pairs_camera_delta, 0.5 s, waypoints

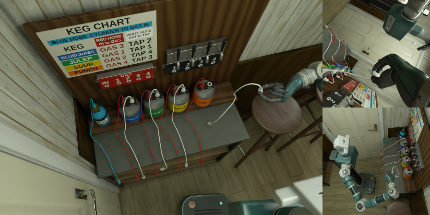R 409 -68 898, -92 -14 38, -26 92 -31, 11, tips 16 35 124, 23 60 125, 6 61 124, -10 43 56, -22 42 51. Base. Camera 2057, 0 -42 -91

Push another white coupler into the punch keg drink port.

position x=-7 y=-39 z=-80 rotation rx=+2.0 ry=+3.8 rz=-0.1 grip=-11 thumb thumb_x=+2 thumb_y=+16 thumb_z=-5 index index_x=-2 index_y=-10 index_z=-3 middle middle_x=-1 middle_y=-6 middle_z=-2 ring ring_x=+0 ring_y=-1 ring_z=+0 little little_x=+0 little_y=+0 little_z=+0 | base forward=+0 left=+1 turn_left=+0.0
